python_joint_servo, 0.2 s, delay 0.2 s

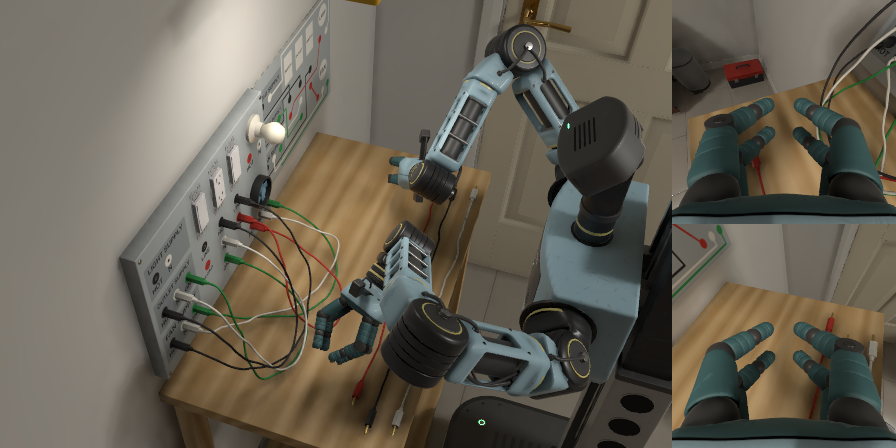R joints 139 22 -126 124 -87 105 64, 420 -224 112, 35 -74 -57, -93 -36 -10, 20, tips 19 -18 131, 19 18 131, -19 18 131, -19 -18 131. L joints 135 35 -125 129 -98 111 57, 421 272 115, 37 75 -55, 91 -40 7, 20, tips 19 18 131, 19 -18 131, -19 -18 131, -19 18 131. Torso joints 567. Base. Camera 171 964 1169, 23 -66 -71, -94 -34 0
right.servo_j([2.421, 0.387, -2.195, 2.160, -1.518, 1.830, 1.113])
right.gripper.move(0.020)
right.move_thumb(0.019, -0.018, 0.131)
right.move_index(0.019, 0.018, 0.131)
right.move_middle(-0.019, 0.018, 0.131)
right.move_ring(-0.019, -0.018, 0.131)
left.servo_j([2.359, 0.616, -2.174, 2.259, -1.713, 1.940, 0.993])
left.gripper.move(0.020)
left.move_thumb(0.019, 0.018, 0.131)
left.move_index(0.019, -0.018, 0.131)
left.move_middle(-0.019, -0.018, 0.131)
left.move_ring(-0.019, 0.018, 0.131)
torso.move(0.567)
base.move(0.000, 0.000, 0.000)

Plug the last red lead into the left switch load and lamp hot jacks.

right.servo_j([2.382, 0.543, -2.398, 2.209, -1.473, 1.877, 1.251])
right.gripper.move(0.019)
left.servo_j([2.312, 0.358, -2.267, 2.124, -1.350, 1.896, 1.318])
left.gripper.move(0.019)
left.move_middle(-0.019, -0.017, 0.131)
torso.move(0.565)
